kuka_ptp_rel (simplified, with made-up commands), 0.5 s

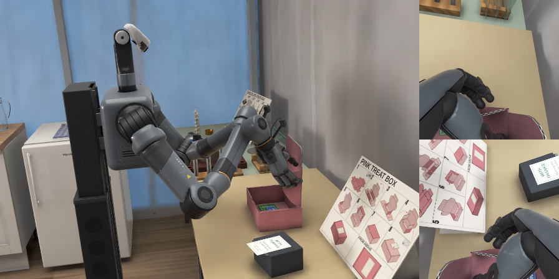R joints 28 30 -35 116 14 -104 172, 601 -145 988, 72 36 -59, -15 -76 -63, 54, tips 17 11 124, 27 82 125, 6 82 125, -16 81 121. L joints 30 7 -35 104 -3 -106 164, 607 52 986, 71 -38 -60, 13 -76 63, 53, tips 19 -13 123, 27 -82 124, 6 -82 125, -16 -83 121. Torso joints 682. Base. Camera 121 -1598 1562, 12 95 -28, 99 -14 -6

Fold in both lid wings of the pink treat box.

R: PTP_REL {A1 -0.96, A2 -2.66, A3 0.94, A4 -0.25, A5 -2.74, A6 -0.50, A7 -0.16}
R: GRIP(54.3)
R: SET_ring({ring_x 0.2, ring_y 0.9, ring_z -1.0})
L: PTP_REL {A1 -0.21, A2 -0.73, A3 -0.47, A4 -0.13, A5 -1.16, A6 -0.09, A7 1.84}
L: GRIP(54.3)
L: SET_thumb({thumb_x -2.9, thumb_y 1.1, thumb_z -0.1})
L: SET_ring({ring_x 0.1, ring_y 1.2, ring_z 0.1})
